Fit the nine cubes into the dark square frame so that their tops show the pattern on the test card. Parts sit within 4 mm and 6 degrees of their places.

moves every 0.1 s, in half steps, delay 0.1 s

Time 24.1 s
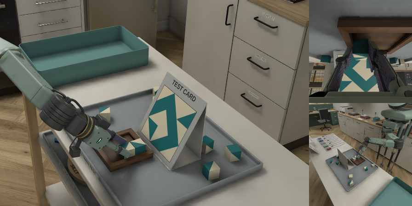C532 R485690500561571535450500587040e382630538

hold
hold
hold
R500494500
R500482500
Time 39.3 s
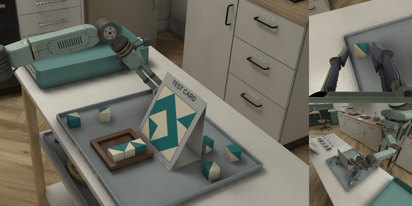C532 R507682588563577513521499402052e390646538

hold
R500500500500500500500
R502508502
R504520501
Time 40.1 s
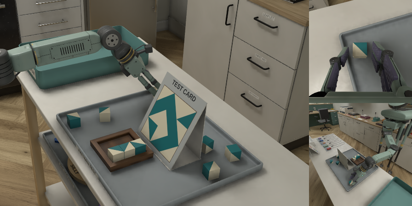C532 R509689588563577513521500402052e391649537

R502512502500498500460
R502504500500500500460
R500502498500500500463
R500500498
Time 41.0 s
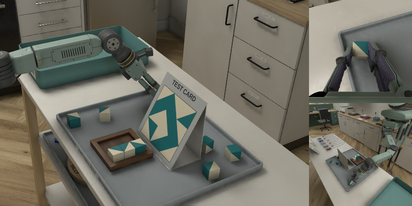C532 R509691588563577513521500402034e392650537

R486452472500518500500
R480440459500526500500
R473438441500534500500
R465444426500538500500
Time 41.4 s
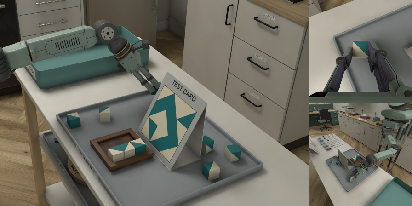C532 R506680581564576504505500400034e388648538

R459462413498538500500
R455478404498538500500
R457492399498538500500
R457498399498538500500
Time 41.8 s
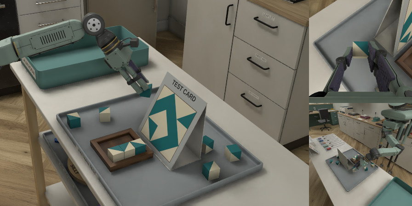C532 R497673562563576486478501403034e377647540

R457500399498538500500
R455502400498538502500
R457504399498538502500
R459504399498538500500
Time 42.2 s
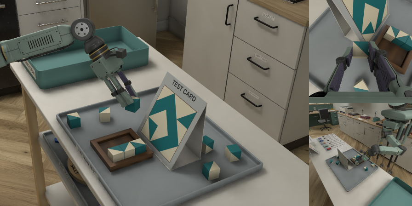C532 R486673537555577468449500414034e367652539

R460508405498538500500
R463512413500538500500
R471514425500538500500
R476514437498538502500
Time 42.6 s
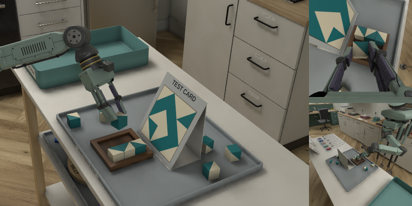C532 R478675519545577454428501431034e365656539

R480514448498534502500
R484512462500526500500
R490510473500518500500
R496506484498510500500
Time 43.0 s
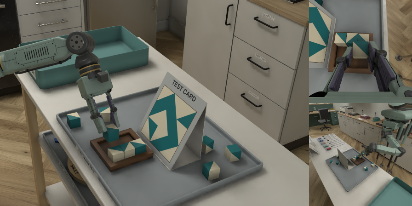C532 R475678510535577446416501446034e367658539

R499502492498506500500
hold
hold
hold
R500506502
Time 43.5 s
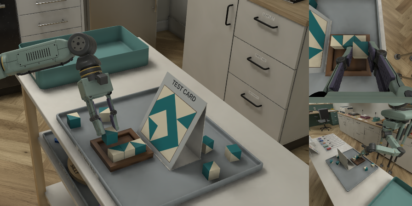C532 R474678509533576444414500449034e368659539

R500512502
R500520500
R500524498
R501526496
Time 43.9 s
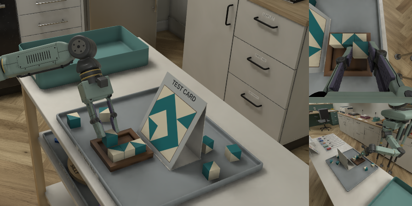C532 R474681509533576444414500449034e368660538

R502522498
R502518498
R500514498
R500512500
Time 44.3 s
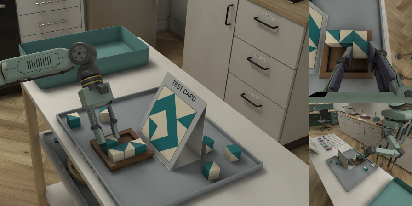C532 R475686508533576444414500449034e368663538

R500512500
R500512500
R500510500
hold
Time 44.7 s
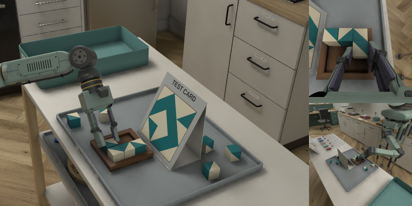C532 R475688508533576444414500449034e367664537

hold
hold
R500500500500500500518
hold
hold
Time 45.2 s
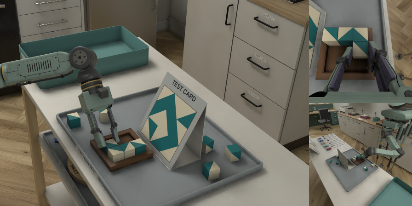C532 R475689508533576444414500449036e367664537

hold
hold
hold
R500496500
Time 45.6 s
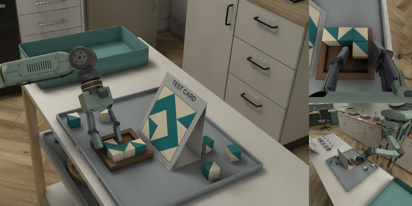C532 R475689508533576444414500449052e367664537

R500490500
R500482500
R498474502
R493470509505500503500
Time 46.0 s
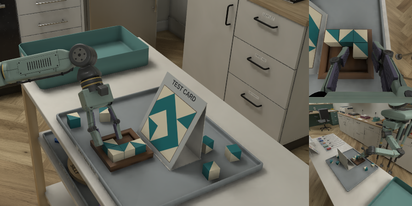C532 R475686508533576444414500449052e368663538

R485472518511502506500
R472478530520502509500
R462488542524502515500
R450494556529504516500
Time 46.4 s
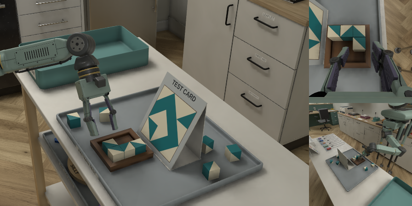C532 R470681514528584453413500450052e367656539

R439498568529506516500
R434500572529504518500
R436504572531504518500
R441508565531504518500
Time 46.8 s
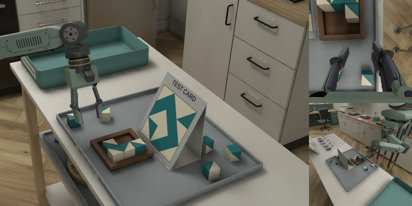C532 R455680530514596474411500453052e359643539

R451512554529504516500
R460512544528504514500
R469512535524504513500
R477510524518502510500
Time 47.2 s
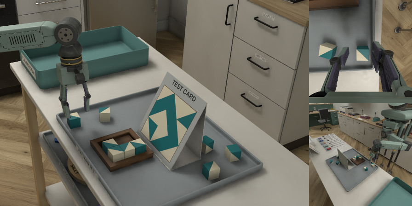C532 R447683539504600492410500456052e356638539

R486508514513502506500
R491506507
R497502505502500502500
hold
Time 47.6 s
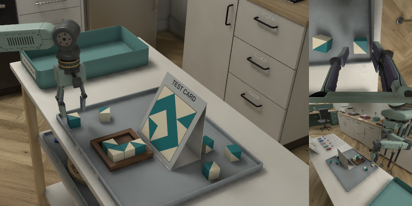C532 R444684543500600500410500457052e355635538

hold
hold
R500508500
R500516500
R500520498
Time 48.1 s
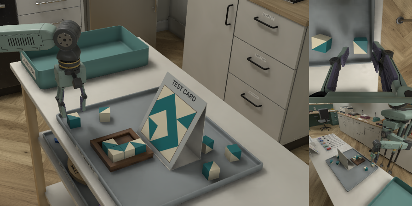C532 R444685543500600500410500457052e355636538

R500520498500500498460
R500516500500500498460
R500508500500500500460
R500504500500500500460
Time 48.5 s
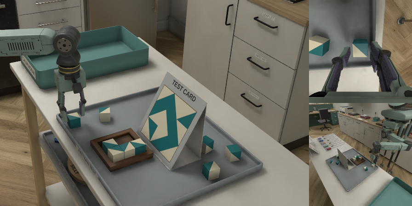C532 R444689542501600500410500457038e354638538

R500500500500500500462
hold
hold
R504488497500492500500
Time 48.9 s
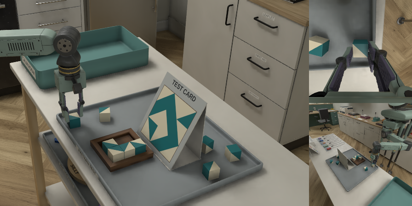C532 R444689542501600500410500457034e354638538

R509472493500484500500
R516452487500472500500
R525442480500460500500
R535438475500452500500
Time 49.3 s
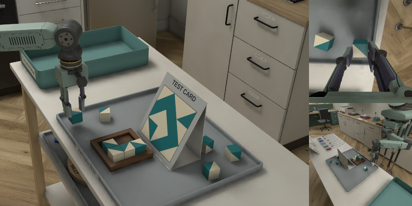C532 R447682540501600500418500443034e356635538

R542442468500446500500
R551460460500444500500
R558480455500446500500
R565492450500446500500
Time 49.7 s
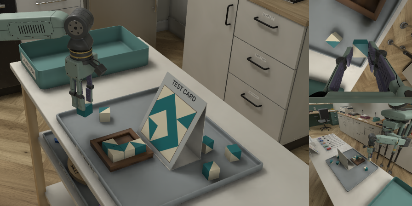C532 R456672533500600500446500416034e365626538

R569498445500444500500
R565502450500444500500
R560506453500444500500
R553508460500446498500
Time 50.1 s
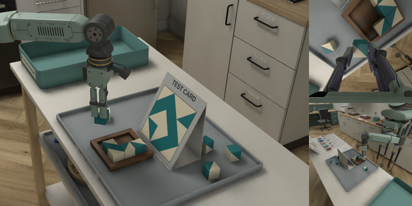C532 R472672521499600500490500400034e384620536

R545510463500446498500
R538512470500446498500
R535512475500446500500
R527512480500452500500
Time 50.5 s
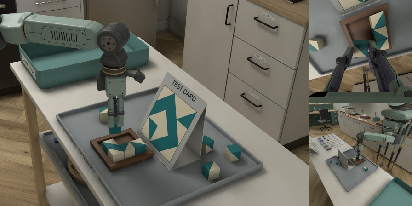C532 R481674514500600500530500405034e393618533

R522512483500462500500
R514508488500474498500
R507504495500484498500
R502502498500492500500
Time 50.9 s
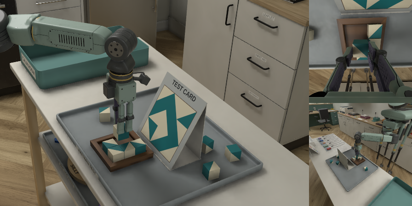C532 R484676511500600500550500413034e396618532

hold
hold
hold
R502506502
R502512502
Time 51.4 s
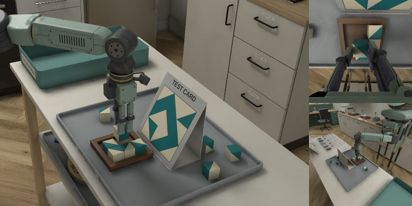C532 R484676511500600500551500414034e397618532

R500520500
R499524496
R499524496
R499520496
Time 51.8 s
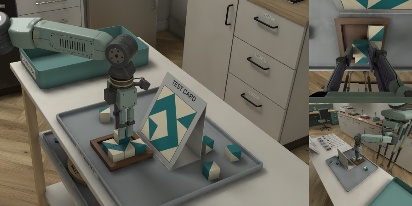C532 R484681511500600500551500414034e397620533

R497516496e500514502
R500512498
R500510500
R500512500
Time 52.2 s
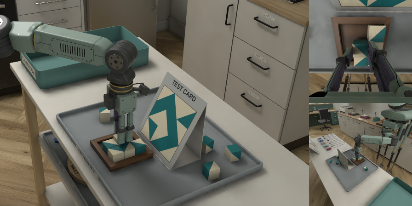C532 R484684510500600500551500414034e397622533

hold
hold
hold
R500500500500500500518
hold
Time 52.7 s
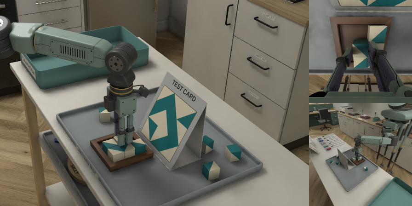C532 R484685510500600500551500414034e397623533

hold
hold
hold
hold
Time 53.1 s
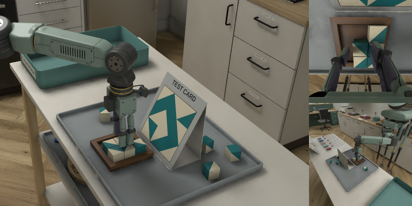C532 R484686510500600500551500414052e397623533

R500492500
R500480500
R498466502502496498500
R495450509503492495500
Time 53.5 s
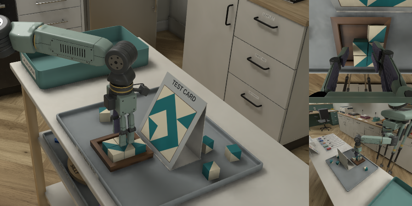C532 R484683510500600500551500414053e396621533

R490442518505486493500
R488440526507480491500
R486452530508474489500
R485472533508472489500
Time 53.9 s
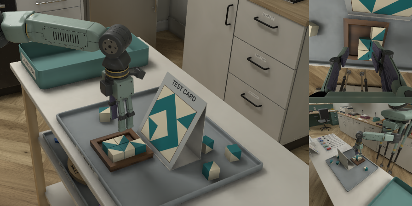C532 R483672514505600504559501420052e392615532

R486488530509476491500e468494505
R488496526509478491500e477518511
R492500517507484493500e485522510
R496502511506490497500e493510505
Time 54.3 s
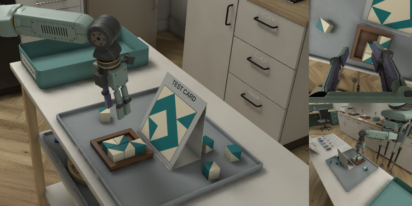C532 R480668520511599512574500432052e385614534

R499500506502494498500e496500501
Re498498500
R498500500500500500500
hold
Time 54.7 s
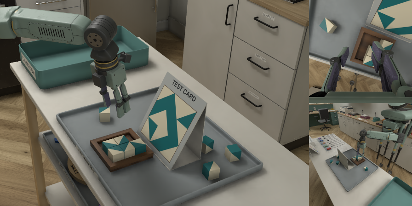C532 R479668522513598515577500436052e384615534

hold
B500499500
B502496500
B503491500
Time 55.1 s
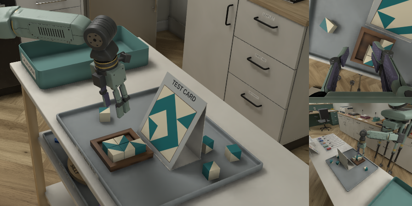C532 R479668521513598515577500436052e384615534

B505485500
B507480500
B508476500
R502502500 B510472500
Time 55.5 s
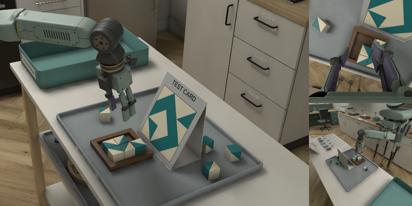C532 R484668516513598515577500436052e388615530

B511469500
B512465500
B513462500
B514461500
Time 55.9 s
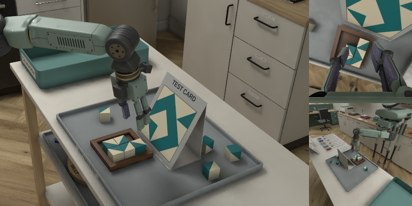C532 R497668504513598515577500436052e402615517

B514459500
B514458500
B515456501
B515457501
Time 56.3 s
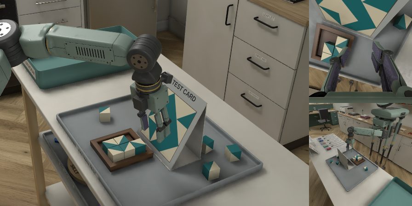C532 R509668492513598515577500436052e412615507

B515458500
B514460500
B513461500
B512464500
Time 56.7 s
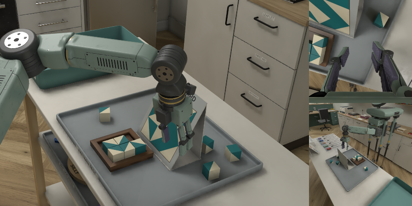C532 R523668479513598515577500436052e426615493

B512466500
B511470500
B509474500
B507479500
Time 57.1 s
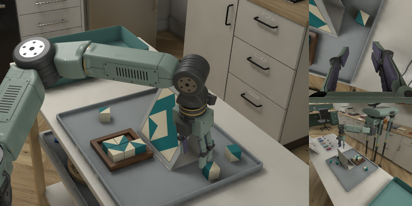C532 R534668469513598515577500436052e437615482

B506483500
B505487500
B503492500
hold
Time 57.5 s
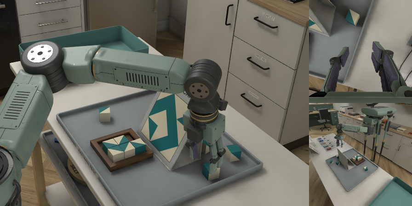C532 R539668464513598515577500436052e443615477

hold
hold
hold
hold
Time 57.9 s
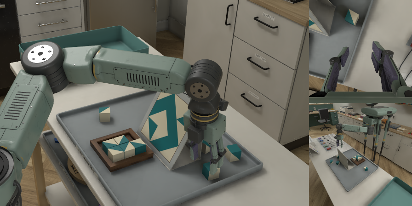C532 R539668464513598515577500436052e444615476

R503496506502494498500
R508494511505488495500
R517494520511476492500
R527496530517466491500
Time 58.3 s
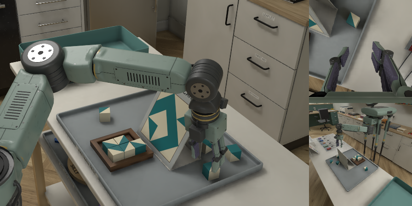C532 R540667465514597519581500442052e444614476

R537500545521460491500e538506494
R547506556525456488500e552518494
R554518565525456490500e565510486
R561522572527454494500e580508478
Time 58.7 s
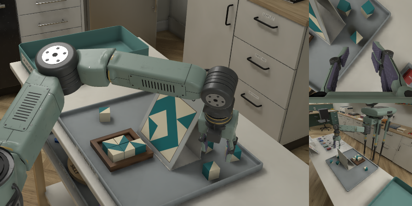C532 R551669478511591540596500473052e456614473

R559526570528454496500
R556532564528456498500
R551534555526456498500
R545536546526456500500e599528447
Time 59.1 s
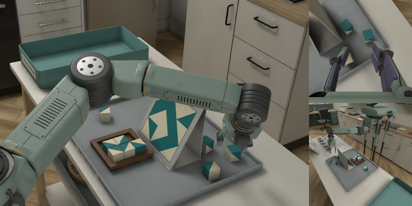C532 R561674490498583556600501502052e470617468

R536532537525462502500e593528444
R529528530521468503500
R519520519514478502500
R510514511509488503500
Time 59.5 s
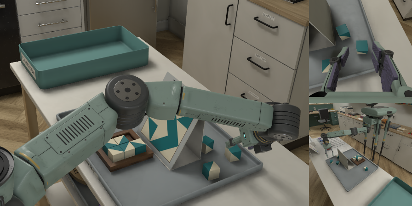C532 R569680498480573565596500530052e490624457

R505508505504496501500
hold
hold
R500500500500500500500
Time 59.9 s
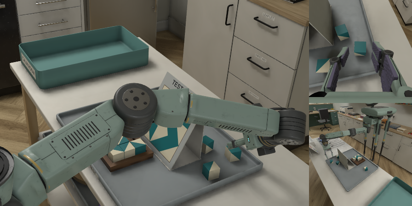C532 R570682499477571567594500533052e494627453

hold
R500502500
R498510502
R497522505
R497532507500502500500
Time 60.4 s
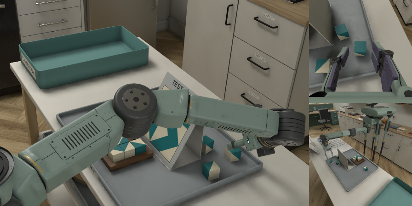C532 R569684499477571567594500533052e494628454

R497538509
R497534509
R497528507500500500460
R499518504500500500460
